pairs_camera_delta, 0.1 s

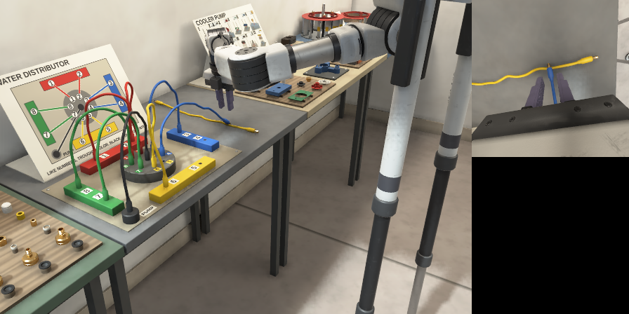R -32 -170 1514, 10 82 57, 81 26 -52, 26. Base. Camera 641, -2 -88 -47

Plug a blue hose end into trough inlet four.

position x=+0 y=+5 z=+3 rotation rx=+0.0 ry=+0.0 rz=+0.1 | base forward=+0 left=+0 turn_left=+0.0
